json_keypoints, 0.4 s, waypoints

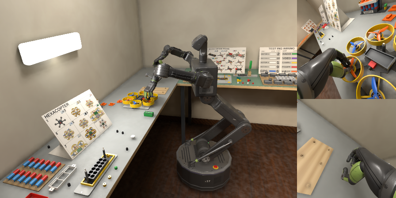R 399 -394 1009, 1 0 -100, 94 -34 1, 11, tips 17 29 106, 18 65 108, 6 44 74, -10 40 66, -21 39 59. L 477 72 888, 7 1 -100, -59 -80 -4, 5, tips 15 -37 124, 24 -57 125, 6 -58 125, -10 -43 56, -22 -42 51. Base. Camera 311 1711 1590, 9 -91 -39, -99 -7 -8
{"right": {"points": [398.1, -394.1, 1129.0, 384.9, -388.4, 1008.9, 413.7, -398.8, 1009.2], "thumb": [17.4, 28.9, 106.4], "index": [17.7, 65.0, 107.8], "middle": [5.8, 43.9, 73.8], "ring": [-9.7, 40.0, 66.0], "little": [-21.2, 38.7, 59.2]}, "left": {"points": [468.8, 70.9, 1007.5, 469.3, 61.3, 887.3, 484.4, 81.7, 888.4], "thumb": [14.9, -37.2, 124.4], "index": [23.9, -57.1, 124.9], "middle": [6.2, -58.0, 124.7], "ring": [-10.0, -43.1, 56.0], "little": [-21.9, -41.9, 50.8]}, "base": [0.0, 0.0, 0.000]}

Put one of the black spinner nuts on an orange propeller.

{"right": {"points": [397.6, -393.7, 1129.4, 384.5, -388.1, 1009.2, 413.2, -398.4, 1009.5], "thumb": [17.4, 28.7, 106.5], "index": [17.1, 64.6, 107.6], "middle": [5.7, 43.9, 73.2], "ring": [-9.7, 39.9, 65.7], "little": [-21.0, 38.7, 59.3]}, "left": {"points": [469.7, 73.7, 1006.8, 466.5, 73.2, 886.4, 486.4, 74.1, 887.5], "thumb": [16.0, -44.8, 122.4], "index": [23.0, -55.1, 124.7], "middle": [6.2, -53.9, 123.6], "ring": [-10.0, -43.2, 57.1], "little": [-21.8, -41.9, 51.6]}, "base": [0.1, -0.2, 0.000]}
